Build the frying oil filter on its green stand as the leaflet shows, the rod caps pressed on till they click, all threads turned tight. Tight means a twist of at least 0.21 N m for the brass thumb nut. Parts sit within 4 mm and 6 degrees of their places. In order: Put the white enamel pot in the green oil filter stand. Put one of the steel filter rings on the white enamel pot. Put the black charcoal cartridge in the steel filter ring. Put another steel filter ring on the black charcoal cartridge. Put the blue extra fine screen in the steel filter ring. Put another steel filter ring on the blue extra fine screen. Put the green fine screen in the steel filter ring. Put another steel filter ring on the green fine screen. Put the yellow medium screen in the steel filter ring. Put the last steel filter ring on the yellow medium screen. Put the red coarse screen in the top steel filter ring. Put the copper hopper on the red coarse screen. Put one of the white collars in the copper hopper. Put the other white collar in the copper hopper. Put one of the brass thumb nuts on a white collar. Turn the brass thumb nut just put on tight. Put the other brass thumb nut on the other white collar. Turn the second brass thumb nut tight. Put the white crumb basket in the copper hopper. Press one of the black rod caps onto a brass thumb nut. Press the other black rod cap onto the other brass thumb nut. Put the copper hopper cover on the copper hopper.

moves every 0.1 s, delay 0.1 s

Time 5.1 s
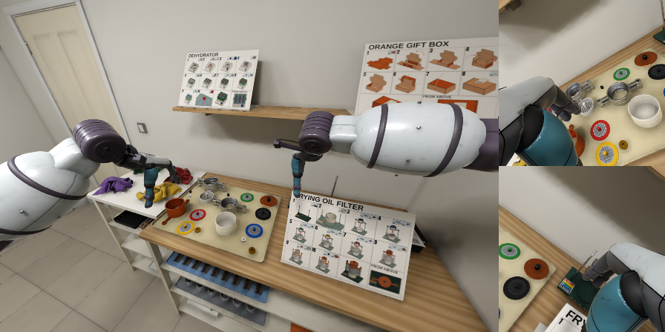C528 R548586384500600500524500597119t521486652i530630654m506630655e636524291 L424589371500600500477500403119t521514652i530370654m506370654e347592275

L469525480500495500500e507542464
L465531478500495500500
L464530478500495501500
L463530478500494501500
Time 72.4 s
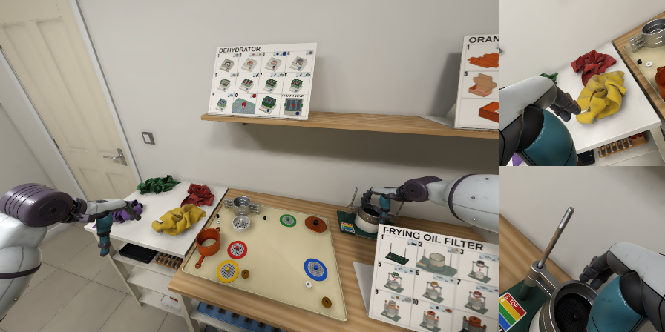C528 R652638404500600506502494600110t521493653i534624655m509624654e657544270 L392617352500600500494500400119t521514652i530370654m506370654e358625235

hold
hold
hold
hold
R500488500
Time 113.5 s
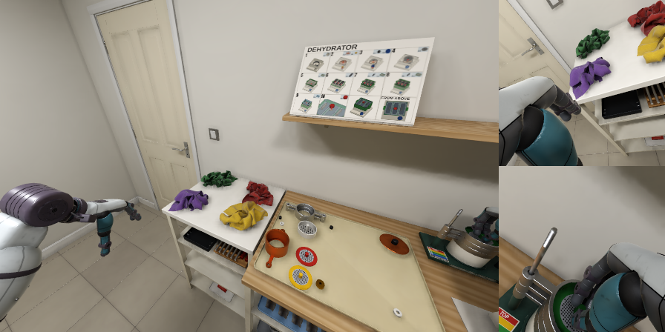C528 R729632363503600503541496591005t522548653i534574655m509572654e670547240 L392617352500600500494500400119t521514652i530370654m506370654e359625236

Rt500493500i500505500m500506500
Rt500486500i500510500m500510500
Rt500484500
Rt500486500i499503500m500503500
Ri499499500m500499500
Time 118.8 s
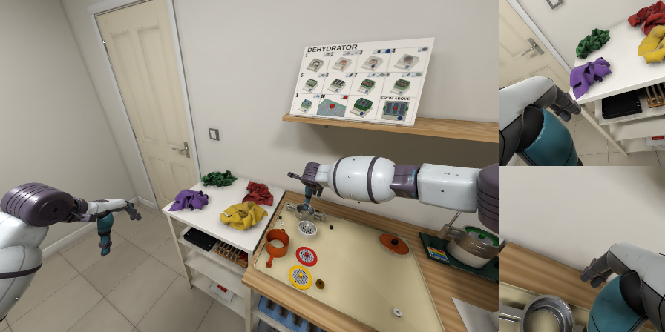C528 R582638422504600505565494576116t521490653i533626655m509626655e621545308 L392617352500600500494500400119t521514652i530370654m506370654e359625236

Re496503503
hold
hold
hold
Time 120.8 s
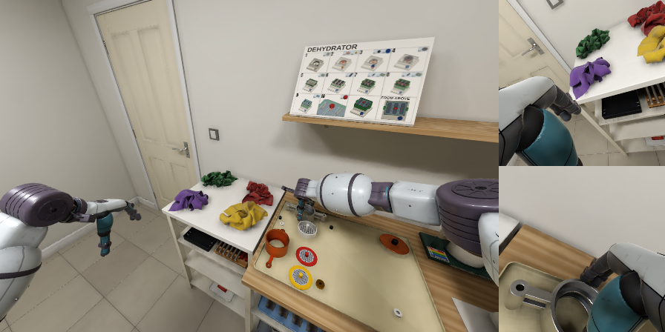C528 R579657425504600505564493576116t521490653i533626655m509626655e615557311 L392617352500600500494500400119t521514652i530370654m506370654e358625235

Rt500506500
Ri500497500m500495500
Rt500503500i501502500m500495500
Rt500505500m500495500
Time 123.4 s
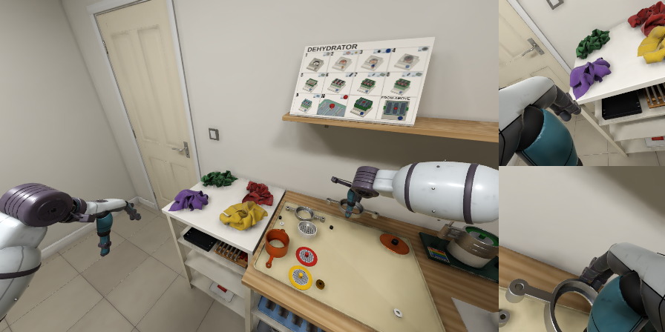C528 R623627397505600507565491575096t522502654i534619656m509618654e650537278 L392617352500600501494501400119t521514652i530370654m506370654e358625235

R547475471e524492456
R547475471e522493455
R548476471500501499500e520494455
R549477471t499526500e518497455
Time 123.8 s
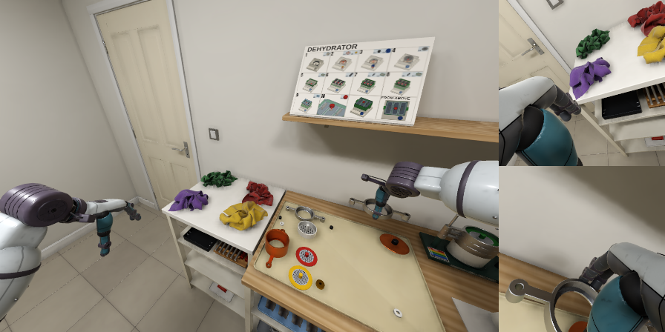C528 R644616384505600507566491574096t522502654i534619656m509618654e663533256 L392617352500600501494501400119t521514652i530370654m506370654e358625235

R550478472e515498458
R550477473e513498458
R550479473500501500500e512502458
R551482473e510504461
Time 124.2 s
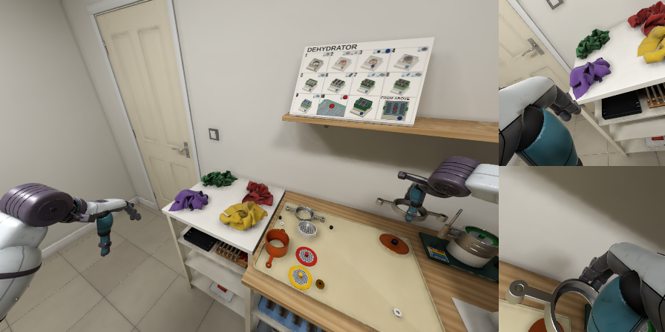C528 R664608373506600507567491574096t521502654i534619656m509618654e669533239 L392617352500600501494501400119t521514652i530370654m506370654e358625235

R553482475e508504464
R554482477e506503467
R555487477500501499500e505505471
R556490479e504505476
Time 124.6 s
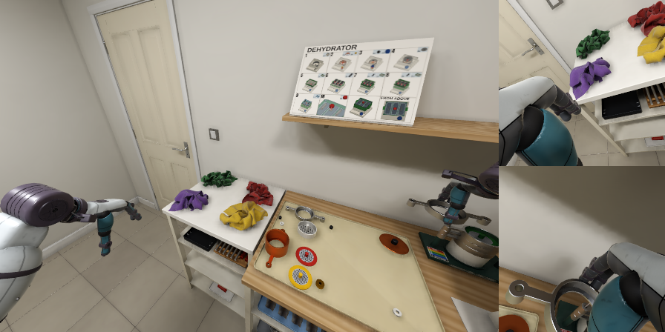C528 R686602364506600507567491574096t521502654i534619656m509618654e672535226 L392618352500600501494501400119t521514652i530370654m506370654e359625236

R557492482e503505482
R558495485e502506489
R558498488501501500500t501526500e501504493
R555500490e500502498
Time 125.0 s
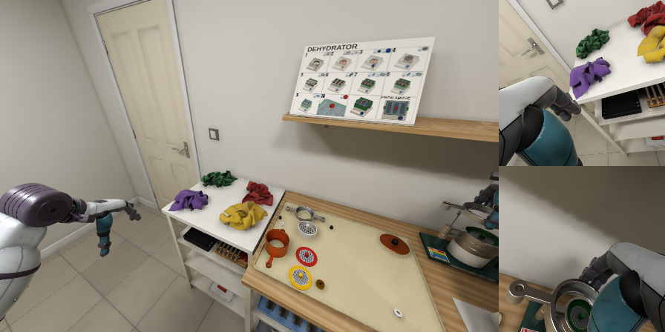C528 R709599357506600507568491573096t521502654i534619656m509618654e672537220 L392617352500600501494501400119t521514652i530370654m506370654e358625235

R549502493e500501504
R539504502e499501513
R529508512e497499520
R519509519
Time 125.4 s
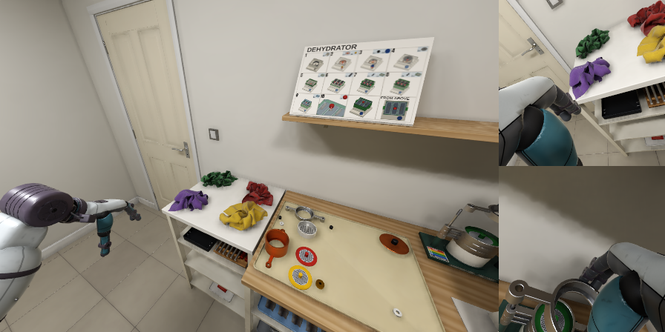C528 R724601357505600507568491573096t521502654i534619656m509618654e672537222 L392617352500600500494500400119t521514652i530370654m506370654e358625236

R513510520
R506507514
hold
hold
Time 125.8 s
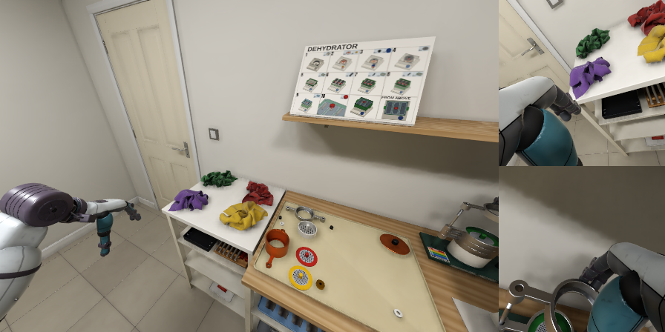C528 R729604362506600507568491573096t521502654i534619656m509618654e671537231 L392617351500600500494500400119t521514652i530370654m506370654e358625235

R499499499501500499500
Rt502526500
hold
hold
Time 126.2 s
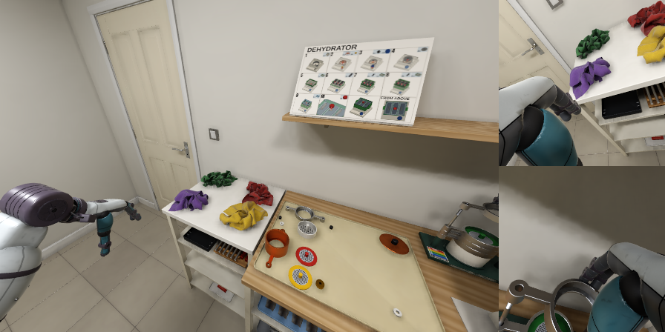C528 R729604363507599508568489573096t521502654i534619656m509618654e671537232 L392617352500600501494501400119t521514652i530370654m506370654e358625236

R500499500
hold
R500498499
R500499499
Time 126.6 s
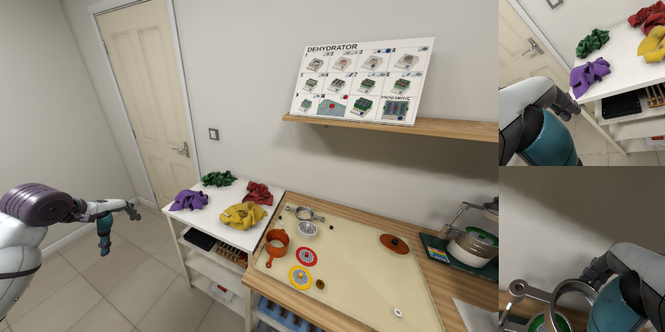C528 R729604363507599508568489573096t522502654i534619656m509618654e671537232 L392617352500600500494500400119t521514652i530370654m506370654e358625235

hold
hold
R500501500499500501500
R499503500498500501500
hold
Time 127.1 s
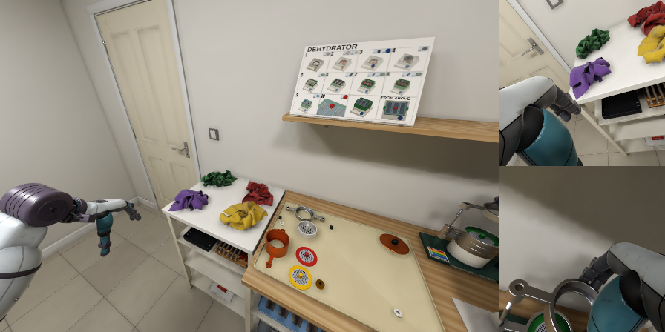C528 R729604363506600508568490573096t522502654i534619656m509618654e671537232 L392617352500600500494500400119t521514652i530370654m506370654e358625235

R500501501
hold
hold
hold
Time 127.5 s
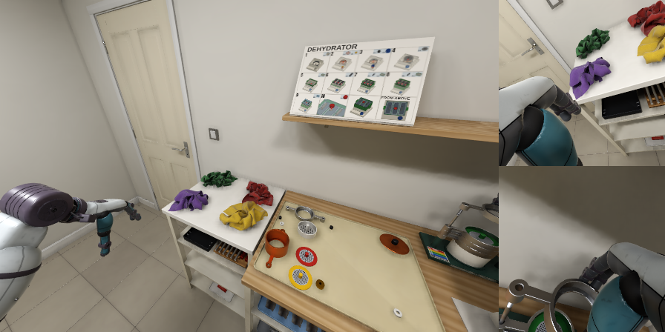C528 R729605363506600506568491573096t522502654i534619656m509618654e670537233 L392617352500600500494500400119t521514652i530370654m506370654e358625235

hold
hold
R499500500
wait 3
R500502501
R500505501499500500500
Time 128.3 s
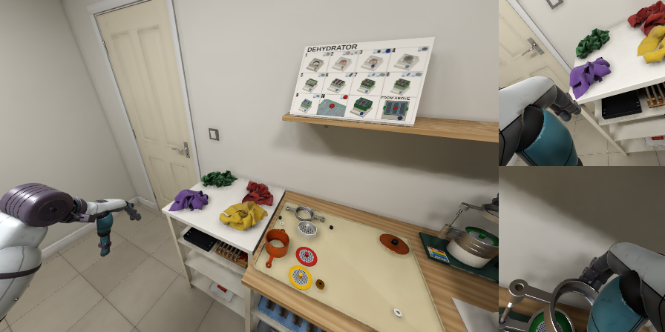C528 R729605363506600506568491573096t522502654i534619656m509618654e670537233 L392617352500600500494500400119t521514652i530370654m506370654e358625235

R500507501498500500500
R500506500
R500503500
R500501500
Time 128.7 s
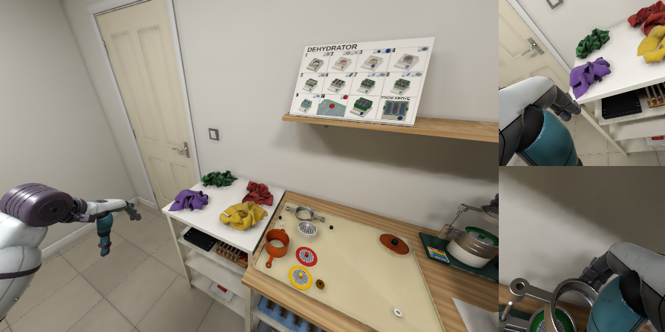C528 R729607363506600505568493573096t522502654i534619656m509618654e670538234 L392617352500600500494500400119t521514652i530370654m506370654e358625235

hold
hold
hold
R500505500499500501500
R500513500
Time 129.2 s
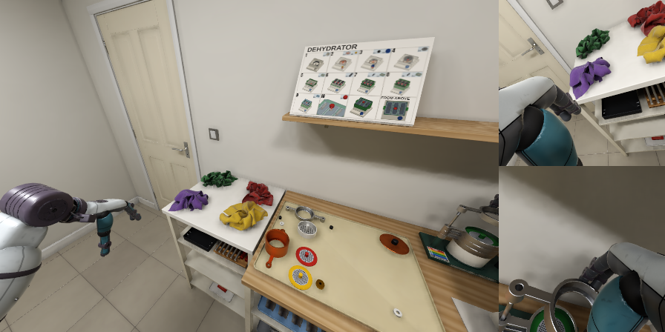C528 R729608363506600505568493573096t522502654i534619656m509618654e670538235 L392617352500600500494500400119t521514652i530370654m506370654e358625235

R500523500499500501500
R500530500e499506507
R500534500e499506508
R499533500
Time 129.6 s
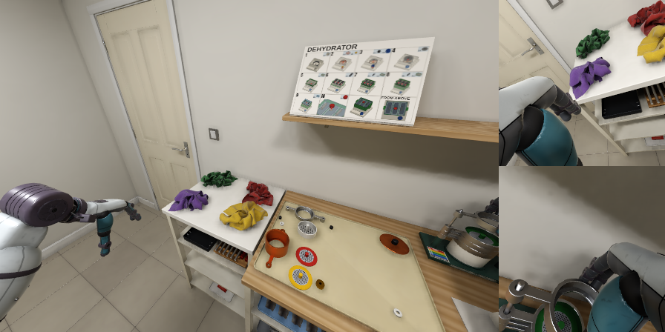C528 R729616363505600503568495573096t522502654i534619656m509618654e670540237 L392617352500600500494500400119t521514652i530370654m506370654e358625235

R499528499
R500518500
R500509500
hold
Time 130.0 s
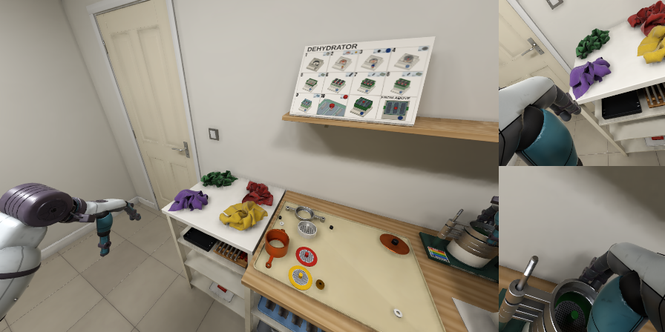C528 R729627363505600503568495573096t522502654i534619656m509618654e669543239 L392617352500600500494500400119t521514652i530370654m506370654e358625235

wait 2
Rt500519500i499494501m500488500
Rt500506500i500498500m500496500
Rt500499500i500501500m500501500
hold
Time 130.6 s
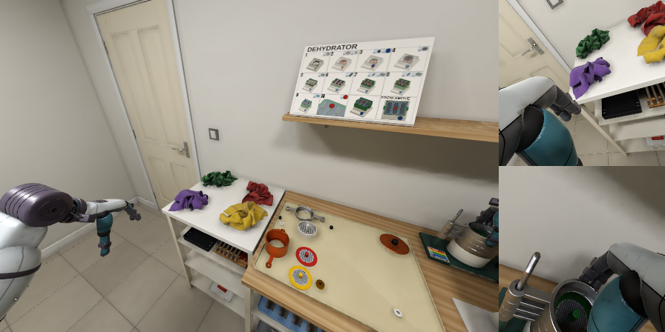C528 R729628363505600503568494573098t522501653i534620655m509618654e669543239 L392617352500600500494500400119t521514652i530370654m506370654e358625235

Ri500501500m500501500
Rt500500501i500501500m500501500
Rt500498500i500503500m500503500
Rt500492500i500505499m500507500
Rt500491499i500505499m500506500
Rt500494499i500504499m500503500
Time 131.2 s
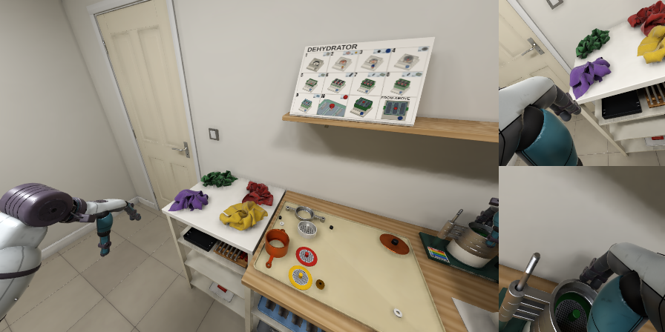C528 R729628363505600503568494573111t521494654i534625655m509625654e669543239 L392617352500600500494500400119t521514652i530370654m506370654e358625235

hold
Ri500499500
hold
Ri500498500
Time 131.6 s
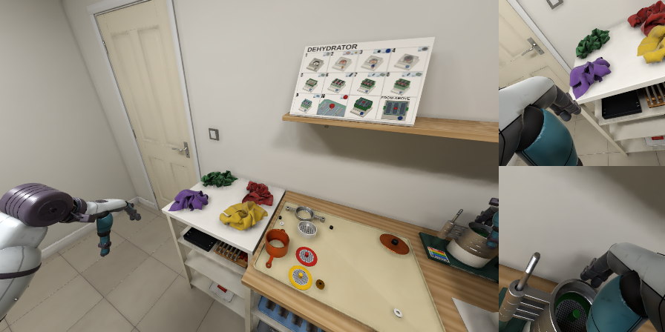C528 R729628363505600503568494573116t521491653i534627654m509626654e669543239 L392617352500600500494500400119t521514652i530370654m506370654e358625235

hold
hold
R500488500
R498474499t500502500i500498500m500498500
R487460496t500506500i500494500m500494500
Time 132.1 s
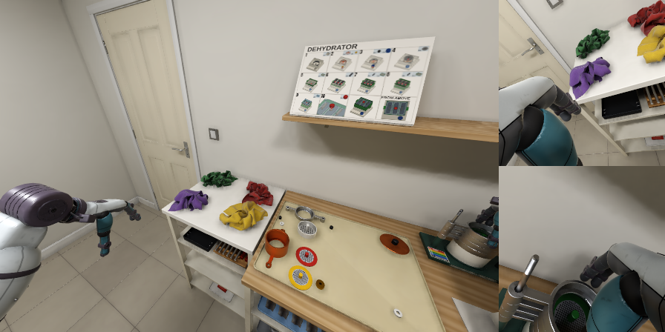C528 R729625363505600503568494573115t521491653i534625654m509626654e669543238 L392617351500600500494500400119t521514652i530370654m506370654e358625235

R474457492t500509500i500491500m500491500e504484476
R460462488499498500500t500510500i500490500m500490500e504485469
R451470485499495500500t500510500i500490500m500489500e504490465
R446479484499493501500t500510500i500490500m500489500
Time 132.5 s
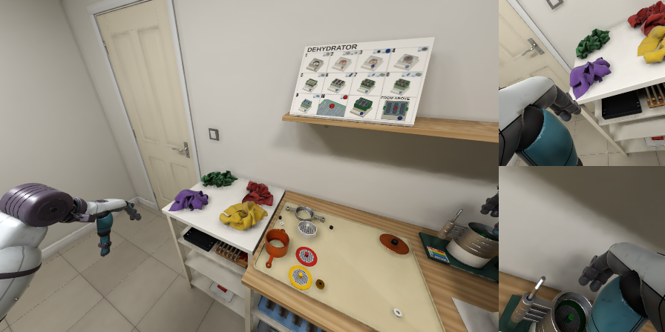C528 R715609359505600504566494575090t522503653i534612655m509614654e672537226 L392617352500600500494500400119t521514652i530370654m506370654e359625236

R444482484499492501500t500511500i500490500m500489500
R443488484499493501500t500511500i500490500m500490500
R441491485499494501500t500510500i500489500m500489500
R440496487499494502500t500510500i500489500m500489500
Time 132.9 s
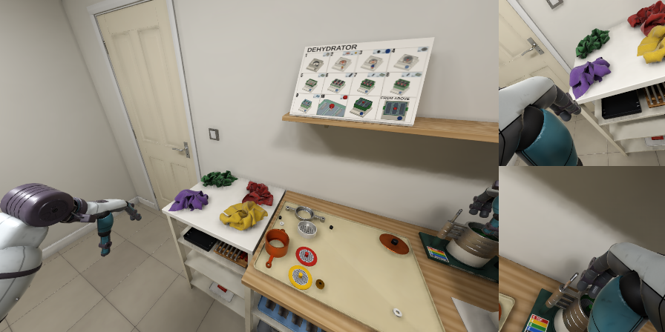C528 R696603353505600504559493580066t522515653i534601655m509602654e673538216 L392617352500600500494500400119t521514652i530370654m506370654e358625236

R439500489499495502500t500509500i500489500m500489500e500500489
R439505491499495502500t500509500i500489500m500489500
R439508492499495501500t500509500i500495500m500490500
R440512493499494501500t500509500i500495500m500495500
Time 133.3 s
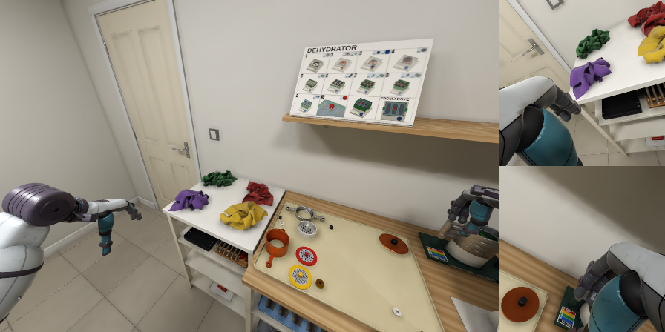C528 R672604349504600504554494584040t522526653i534587655m509587654e673540211 L392618353500600501494501400119t521514652i530370654m506370654e359626236

R440513494499493501500t500503500i500496500m500497500
R440514495499493501500t500503500e500497509
R440515495499493501500t500503499m500497499e500496512
R441517496500493501500t500501500m500499500e499496517
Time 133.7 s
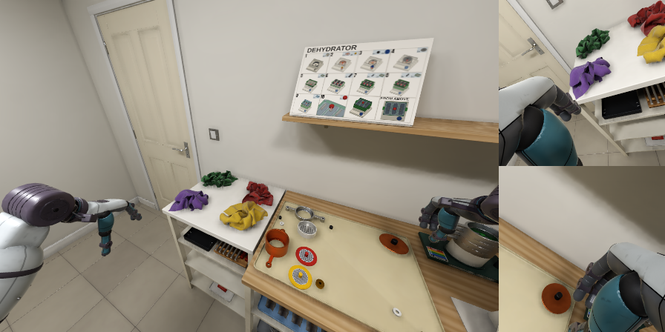C528 R645609346504600504545495589029t522533653i534582655m509582654e673539214 L392618352500600500494500400119t521514652i530370654m506370654e358625236

R442518497500493501500t500502500i500499500e499497519
R443520498500493501500t500500501i501500500e498497524
R443520498499494501500i500501500e497497529
R443523498499494501500i500501500e496498534
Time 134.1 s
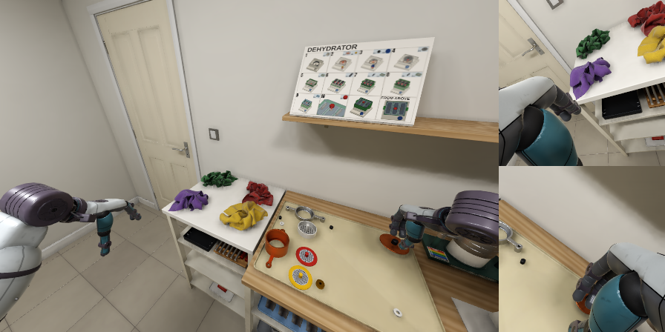C528 R624616345503600504538495593028t522534654i534582655m509582654e673538220 L392617352500600501494501400119t521514652i530370654m506370654e358625236

R442522499500494501500t500500499e495498536
R443523499500493501500e493500539
R443520499500493501500e491501541
R444523498499492501500e489503543
